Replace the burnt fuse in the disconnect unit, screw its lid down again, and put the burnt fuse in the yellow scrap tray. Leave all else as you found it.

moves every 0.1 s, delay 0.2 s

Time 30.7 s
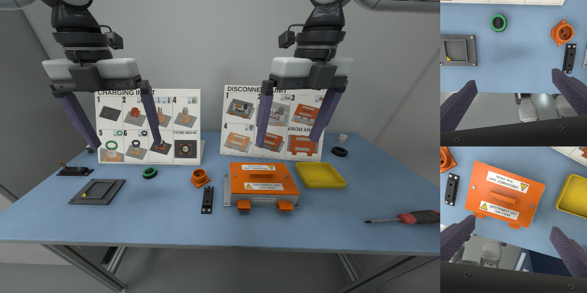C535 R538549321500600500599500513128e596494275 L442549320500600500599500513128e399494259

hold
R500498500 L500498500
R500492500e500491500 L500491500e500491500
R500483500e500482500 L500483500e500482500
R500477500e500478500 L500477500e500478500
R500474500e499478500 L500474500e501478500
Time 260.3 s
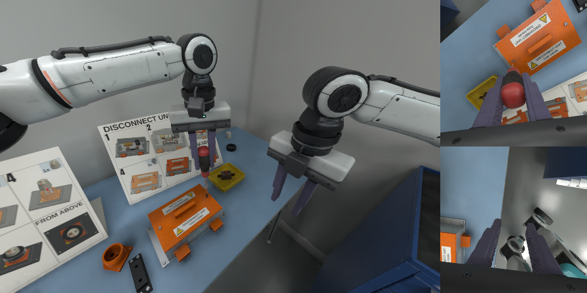C535 R537581299500600500564500423042e608532284 L486571324500600502402500480029e424516283

L500499500500444501500
L500500499500443501500e504492497
L500500499500442500500
L500499499500442500500e503492497
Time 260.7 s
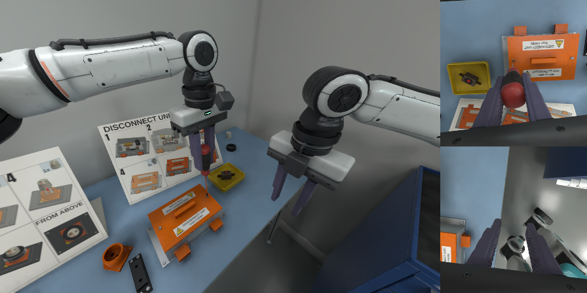C535 R537581299500600500564500423042e608532284 L486570324498600501438500422029e425513282

L499499500500442500500
L500500500500442500500e503492497
L500500500499442500500
L500499500500442500500e503491496
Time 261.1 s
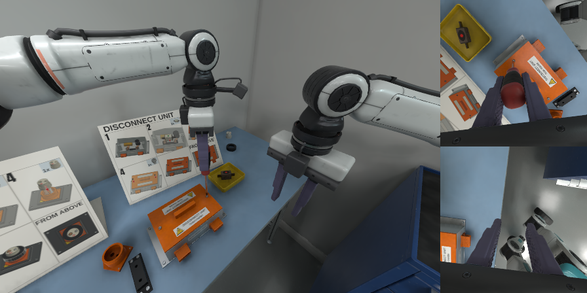C535 R537581299500600500564500423042e608532284 L486570324498600500522500402029e426509281

L501500500500442500500
L501500499500442500500e502490496
L500500500500442500500
L500499500500442500500e501490494
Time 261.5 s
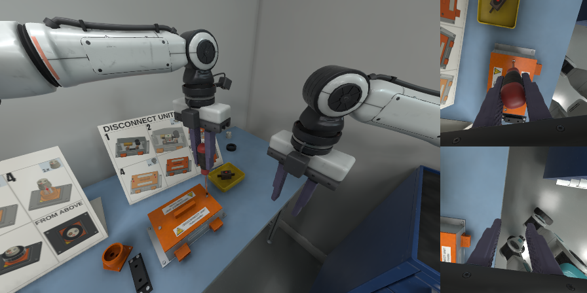C535 R537581299500600500564500423042e608532284 L486570324499600498590500456029e428506279

L500500500500442500500
L500500500500442500500e502488493
L501500500500442499500
L501499500500442500500e504487492
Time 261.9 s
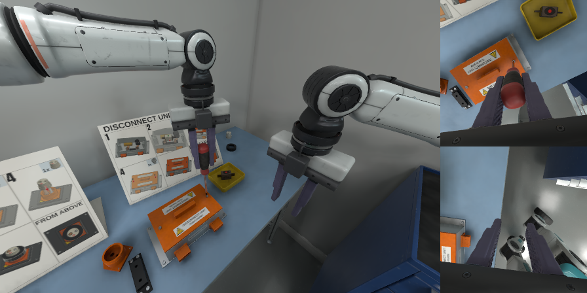C535 R537581299500600500564500423042e608532284 L486570324500600498591500542029e428502277

L500499500500442500500
L500499500500442500500e506487491
L500500500500442500500
L500500501500446500500
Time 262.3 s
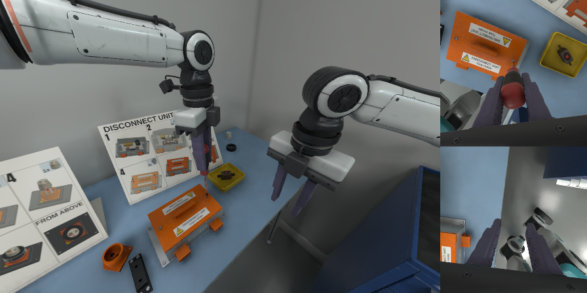C535 R537581299500600500564500423042e608532284 L486570324502600499524500597029e430496274

L500500500500467500500e506491494
L500500500500489500500
hold
L500500500500500500500
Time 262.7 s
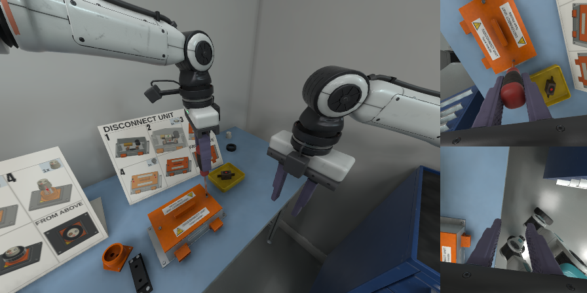C535 R537581299500600500564500423042e608532284 L486570324502600501462500592029e433492271

hold
L500503500
L500506500500504500500
L500504500500524500500
L500503500500547500500e492512508
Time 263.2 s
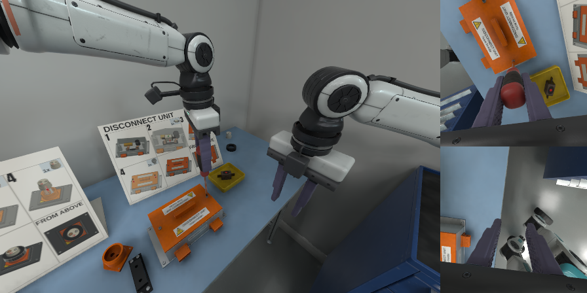C535 R537581299500600500564500423042e608532284 L486571324502600501462500592029e433492271

L499503500500557500500
L499503500500558500500e491514508
L499503501500558500500
L499503501500559500500e495513508
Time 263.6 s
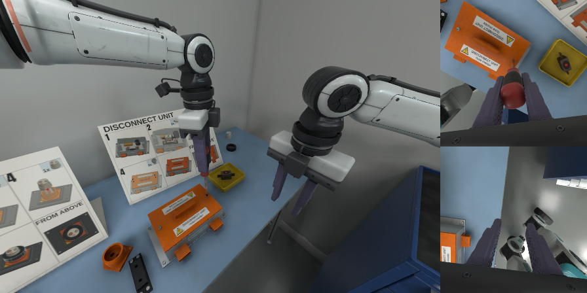C535 R537581299500600500564500423042e608532284 L486571324502600500530500595029e430496273

L499503501500559500500
L499503501500559500500e496512506
L499503501500559500500
L499503501501559500500e497511506
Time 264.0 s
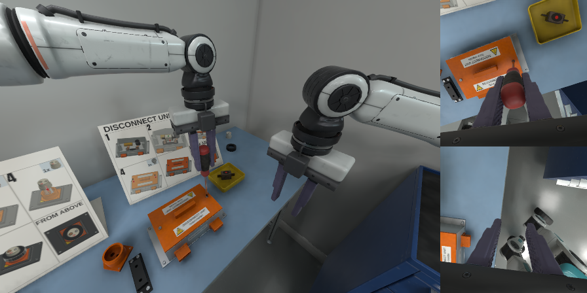C535 R537581299500600500564500423042e608532284 L486571324500600498593500537029e428501277

L499503501501559500500
L499503501500559500500e497509504
L500503502500558500500
L500503501500559500500e497509503
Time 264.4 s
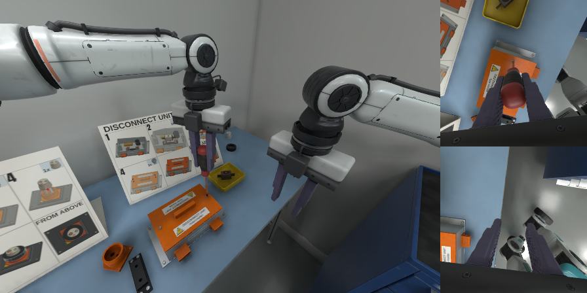C535 R537581299500600500564500423042e608532284 L486571324499600498587500450029e427506279

L500503501501559499500
L500503501500559499500e496508503
L500503501500559499500
L500503500500559499500
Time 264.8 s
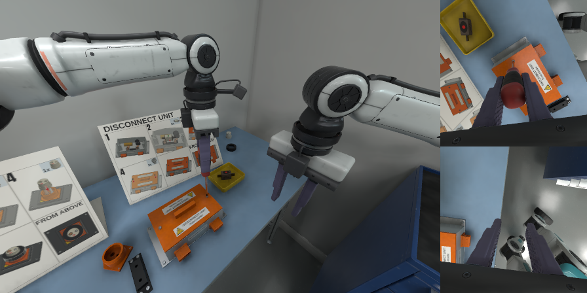C535 R537581299500600500564500423042e608532284 L486571324498600500516500401029e427510281

L500503500500559499500e494508502
L501503500500559500500
L501503500500559500500
L500502500500554500500e496508502
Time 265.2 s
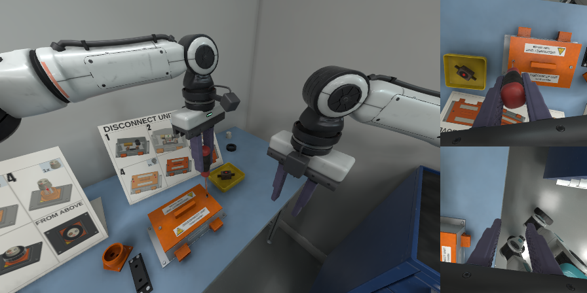C535 R537581299500600500564500423042e608532284 L486571324498600501433500426029e425513282

L500499500499534499500
L500496501499508499500
L500496500500477500500
L499498499500453500500e502491498
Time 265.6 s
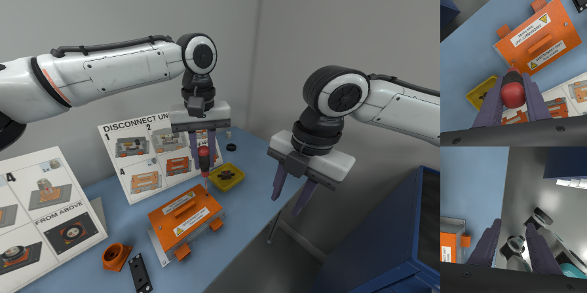C535 R537581299500600500564500423042e608532284 L486571324500600502402500480029e424515283

L499499499500444500500
L500499500500443500500e503492497
L500500500500442500500
L500500500499442500500e504492497
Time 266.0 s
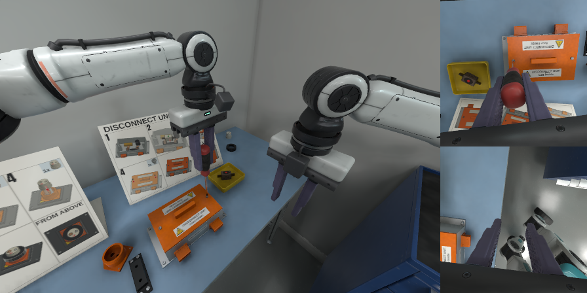C535 R537581299500600500564500423042e608532284 L486570324499600501438500422029e425513282

L500500500499442500500
L500499500500442500500
L500500499500442500500e502490496
L500500499500442500500
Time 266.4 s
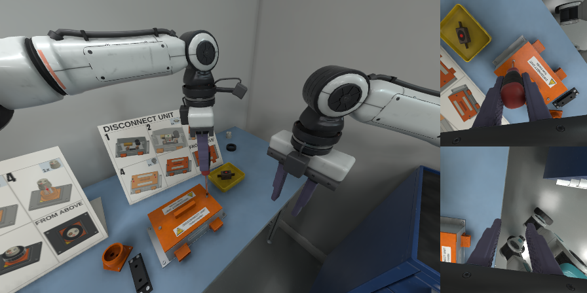C535 R537581299500600500564500423042e608532284 L486570324498600499522500403029e426510281

L501499500500442500500
L500500500500442500500e503491496
L500500500500442500500
L500499500500442500500e502489495
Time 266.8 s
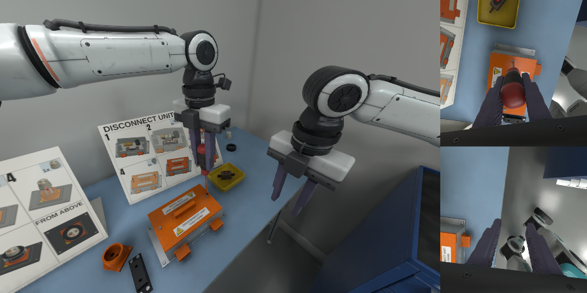C535 R537581299500600500564500423042e608532284 L486570324499600498590500456029e427506279

L501500500500442500500
L501500500500442500500e503489493
L500500500500442499500
L500499500500442499500e503487492
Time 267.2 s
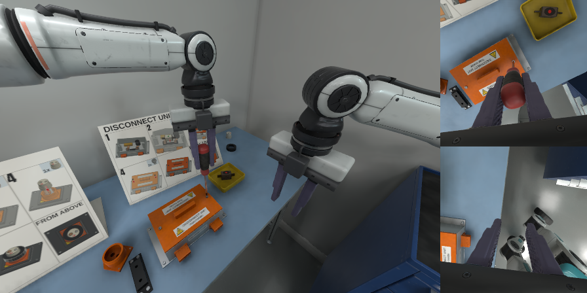C535 R537581299500600500564500423042e608532284 L486570324500600498590500543029e428502277

L500499500500442500500
L500499500500442500500
L500500500500442500500e508487491
L500501501500446500500
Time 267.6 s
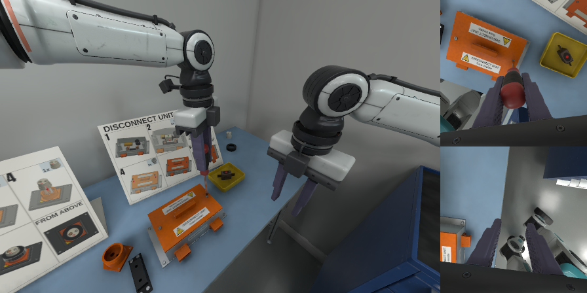C535 R537581299500600500564500423042e608532284 L486570324502600500523500597029e430496274

L500503500500467500500
L500505500500493500500
L499504500500523500500e497504504
L499503500500546500500e494510508
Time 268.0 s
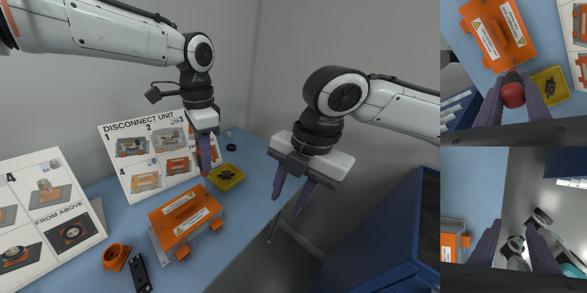C535 R537581299500600500564500423042e608532284 L486571324502600501462500593029e433492271

L499503500500556500500
L499503501500558500500e493515510
L499503501500558500500
L499503501500558500500e495513508
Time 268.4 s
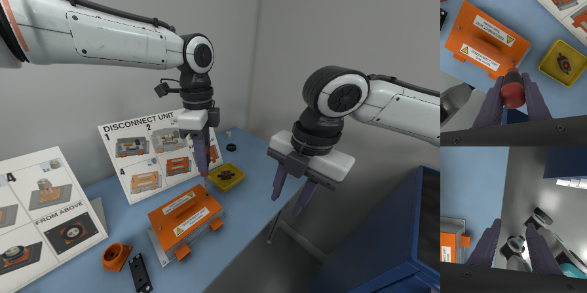C535 R537581299500600500564500423042e608532284 L486571324502600500529500596029e430496273

L499503501500558500500
L499503501501558500500
L499503501501558500500e497511506
L499503501500558500500
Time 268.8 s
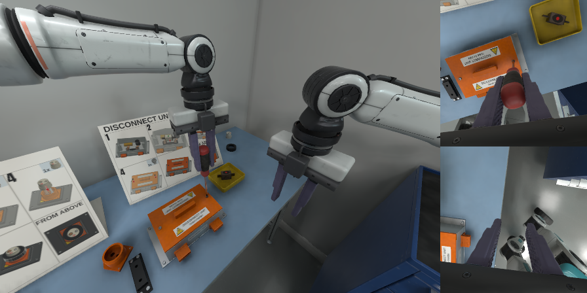C535 R537581299500600500564500423042e608532284 L486571324501600498592500539029e428501277

L500503501501558500500e499509505
L500503501501558500500
L500503501500558500500
L500503501500558499500e497509504
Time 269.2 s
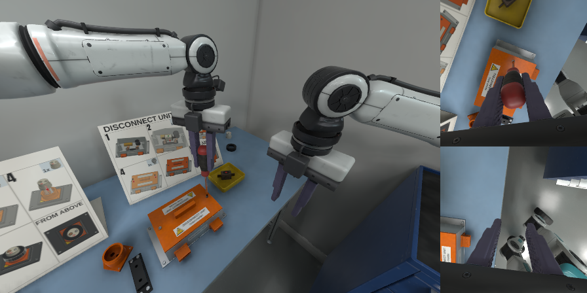C535 R537581299500600500564500423042e608532284 L486571324499600498589500455029e428506279

L500503501500558499500
L500503501500559499500e496508503
L500503501500559499500
L500503500500558499500
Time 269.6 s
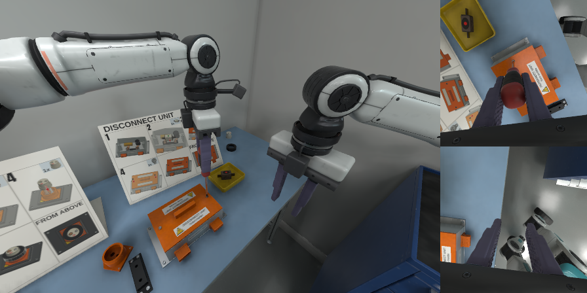C535 R537581299500600500564500423042e608532284 L486571324497600499522500402029e427509281

L501503500500558499500e495508502
L501503500500559499500
L501503500500559500500
L500503500500555500500e495508502
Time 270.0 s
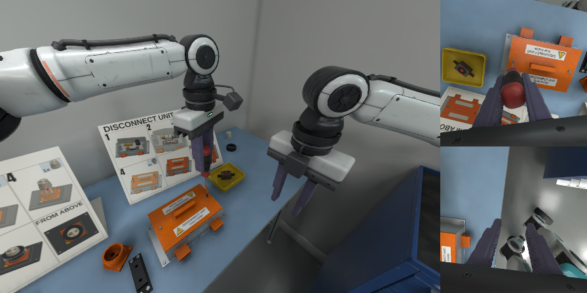C535 R537581299500600500564500423042e608532284 L486571324498600501440500420029e425512282

L500503500499535499500
L500503500499514500500
hold
hold
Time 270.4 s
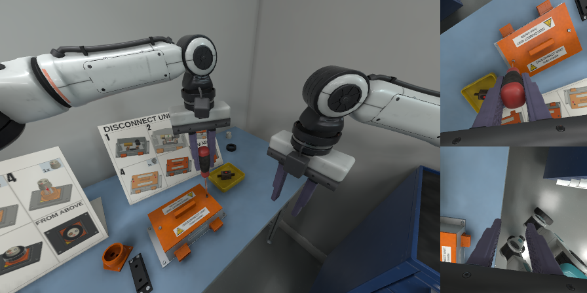C535 R537581299500600500564500423042e608532284 L486571324499600502405500469029e424515283

L500503500499527500500
L500503500499547500500e496508501
L499503499500535500500
L499503499
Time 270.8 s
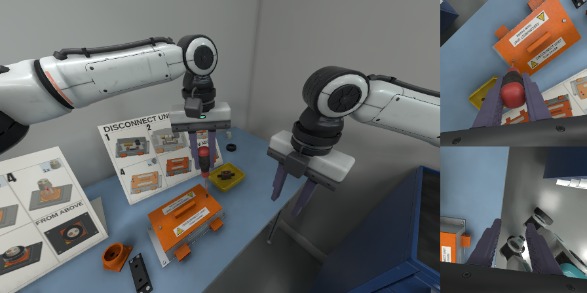C535 R537581299500600500564500423042e608532284 L486571324499600502400500494029e424516283

L500503500499505500500
L500503500
hold
R500500500500500500510
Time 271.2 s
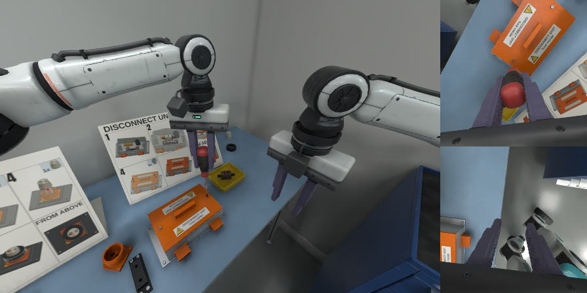C535 R537581299500600500564500423042e608532284 L486571324500600502401500512029e423517283

hold
hold
hold
hold
hold
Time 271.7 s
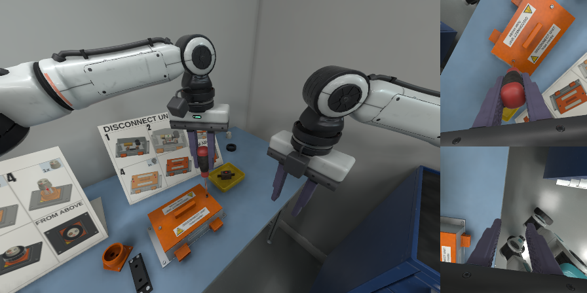C535 R537581299500600500564500423048e608532284 L486571324500600502401500513029e424517283

R500499502500500501500
R498495511499505506500 L500502500500500500500
R496491521497510512500 L500501500500498500500
R496486530495513517500 L500493500500497500500
